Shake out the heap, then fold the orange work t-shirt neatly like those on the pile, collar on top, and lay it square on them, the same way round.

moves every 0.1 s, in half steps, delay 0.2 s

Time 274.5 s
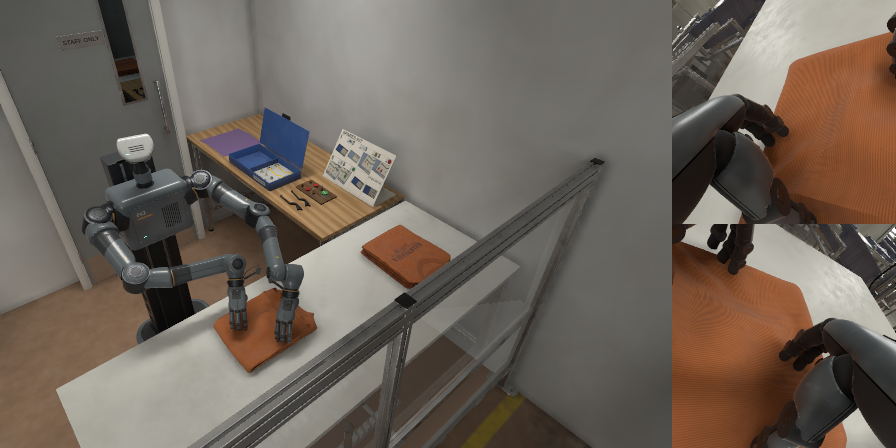C538 R414837542500600500510500401083t517497624i528596625m506596624r483596621e323784542 L455837529500600500516500599083t516503623i528404625m506404624r483403621e421778630

R500510500 L498510501
R500510500 L499510503
R500512500 L501512502
R498512501 L500512500
R498512501 L498512501
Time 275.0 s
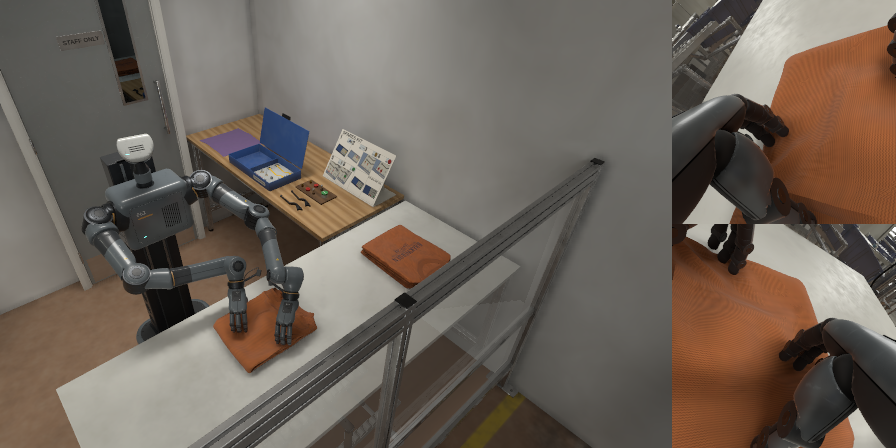C538 R414840542500600500510500401083t517497624i528596625m506596624r483596621e323785542 L455840529500600500516500599083t516503623i528404625m506403624r483403621e421779630

R500512500 L498512501
R500512500 L500514500
R500498500 L500498500
hold
hold
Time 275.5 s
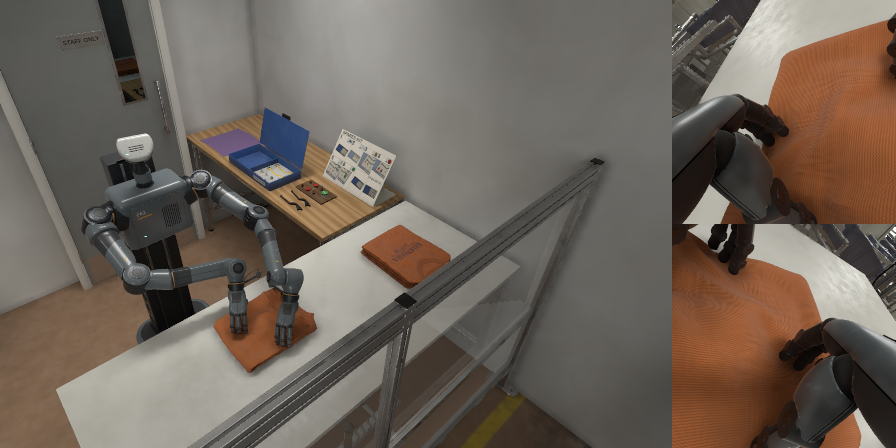C538 R414842542501600500510500401083t517497624i528596625m506596624r483596621e323786543 L455842529500600499516501599083t517503623i528404625m506403624r483403621e420780629

hold
Lm500501501
hold
L502502499
hold
